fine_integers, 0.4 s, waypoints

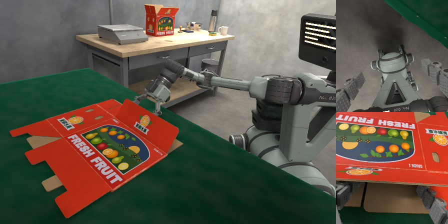R 203 -787 804, 46 -54 -71, -79 -61 -5, 108. L 405 -44 1040, 0 0 -100, 0 -100 0, 116. Camera 846 -720 1214, -87 6 -49, 3 100 8
20309,-78688,80352,23776,-11926,10096,10760,40498,-4374,104044,31396,21,9,11600

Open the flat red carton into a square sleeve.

20553,-79302,80102,24160,-12803,10802,10758,40523,-4382,103995,31400,22,0,11600
